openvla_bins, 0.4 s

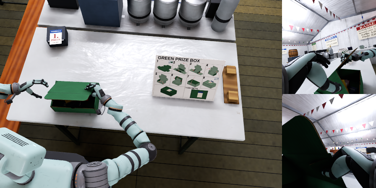R -299 -29 1301, -88 -12 46, -1 -96 -27, 3, tips 11 23 104, 17 37 104, 3 39 105. L -517 -16 1254, 76 41 50, -56 81 19, 59, tips 13 -1 104, 18 -74 103, 4 -71 105. Base. Camera 2111, 2 -40 -91

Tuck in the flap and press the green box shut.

128 128 128 128 128 128 0 128 128 128 128 129 128 128 127 128 128 154 69 106 106 177 180 128 124 128 128 129 128 128 128 128 128 128 128
